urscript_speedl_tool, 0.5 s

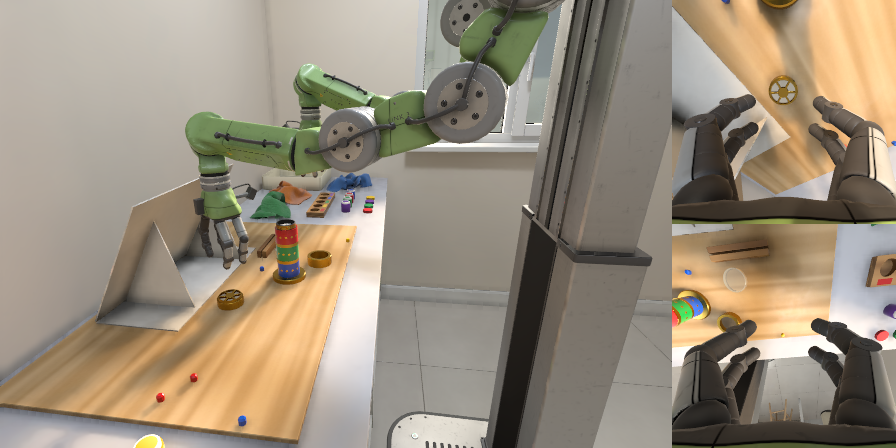R -75 222 1100, 0 100 0, 22 0 97, 60, tips 19 -38 146, 18 38 147, -18 38 147, -18 -38 147. L -247 328 720, 0 100 0, 68 -1 -73, 64, tips 18 40 147, 18 -40 147, -18 -40 146, -18 40 147. Base. Camera 1260, -1 34 94, 100 2 0

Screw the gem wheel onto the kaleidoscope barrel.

speedl(in_tool([0.000, 0.000, 0.104, 0.00, 0.00, 0.00]), a=5) # right
rq_move(133) # right
set_thumb([0.000, 0.000, 0.000]) # right
set_index([0.000, 0.000, 0.000]) # right
set_middle([0.000, 0.000, 0.000]) # right
set_ring([0.000, 0.000, 0.000]) # right
speedl(in_tool([-0.001, -0.001, 0.104, 0.00, 0.00, 0.00]), a=5) # left
rq_move(126) # left
set_thumb([0.000, 0.000, 0.000]) # left
set_index([0.000, 0.000, 0.000]) # left
set_middle([0.000, 0.000, 0.000]) # left
set_ring([0.000, 0.000, 0.000]) # left
set_base([0.000, 0.000, 0.000])
